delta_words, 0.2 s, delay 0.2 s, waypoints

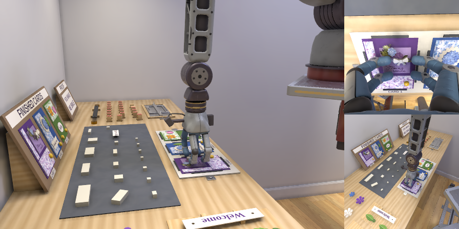R 69 344 820, 1 100 0, -21 0 98, 38, tips 18 -27 131, 18 27 130, -18 27 130, -18 -26 130. Base. Camera 351, 0 24 97, 100 0 0

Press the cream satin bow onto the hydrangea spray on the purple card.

R right 4 away 1 ccw 4 open 1t500500500i500500500m500500500r500501500 B500500500
